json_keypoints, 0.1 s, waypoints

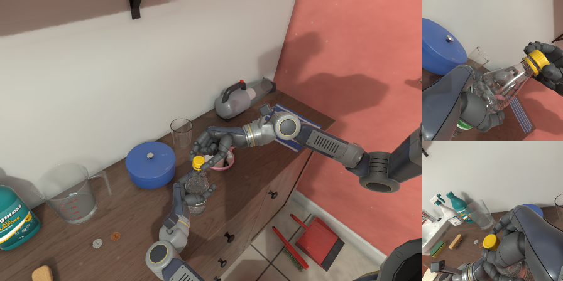R 483 51 214, -6 91 -42, 100 7 0, 14, tips 15 25 124, 15 64 126, 7 45 62, -10 43 56, -22 41 51. L 478 20 109, -11 -99 -1, -99 11 0, 27, tips 15 -19 123, 21 -66 125, 4 -56 125, -13 -60 121, -28 -74 108. Camera 192 341 696, 47 -53 -70, -70 -71 7
{"right": {"points": [490.6, -57.4, 264.3, 465.9, 50.2, 214.4, 500.3, 52.6, 214.4], "thumb": [15.1, 24.9, 124.0], "index": [15.1, 63.7, 125.5], "middle": [6.8, 45.1, 62.4], "ring": [-10.5, 42.9, 56.1], "little": [-22.1, 41.5, 50.7]}, "left": {"points": [491.2, 139.6, 110.0, 455.1, 22.8, 109.3, 501.9, 17.8, 109.4], "thumb": [14.9, -19.0, 123.4], "index": [21.0, -66.1, 124.9], "middle": [4.1, -55.8, 124.8], "ring": [-12.6, -59.8, 121.2], "little": [-27.6, -74.1, 108.5]}}

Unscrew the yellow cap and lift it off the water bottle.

{"right": {"points": [523.0, -49.5, 265.7, 473.0, 47.4, 214.5, 492.8, 55.3, 214.5], "thumb": [17.0, 42.8, 119.3], "index": [18.1, 46.0, 119.4], "middle": [6.7, 45.2, 62.4], "ring": [-10.2, 42.8, 55.8], "little": [-21.4, 41.1, 51.1]}, "left": {"points": [505.4, 137.2, 107.6, 456.3, 26.6, 107.7, 487.2, 17.5, 107.8], "thumb": [12.2, -30.2, 122.6], "index": [20.8, -62.0, 123.8], "middle": [3.7, -54.8, 124.7], "ring": [-12.5, -57.5, 120.3], "little": [-27.3, -70.7, 108.6]}}
